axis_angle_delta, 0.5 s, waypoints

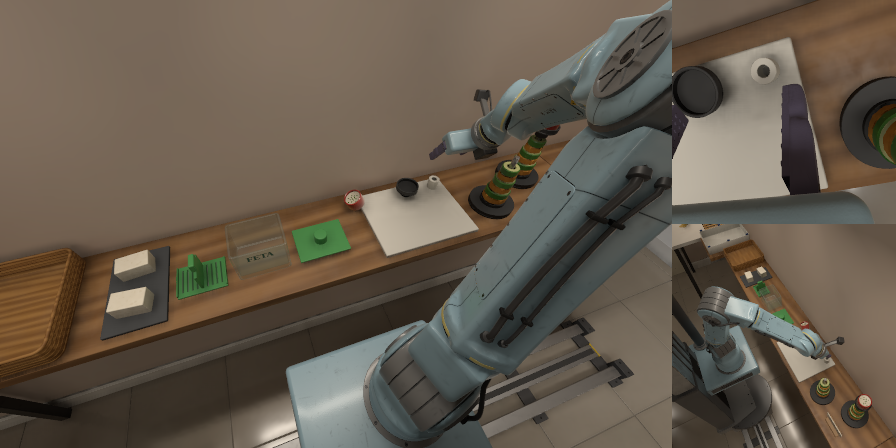R 460 -308 144, 54 -5 -84, -9 -100 1, 67. Base. Camera 12 161 573, 60 -20 -78, -32 -95 0

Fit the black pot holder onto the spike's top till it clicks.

position: 2.0 7.6 -7.2; rotation: 0.42 0.91 -0.03 0.9; gripper: 6.9
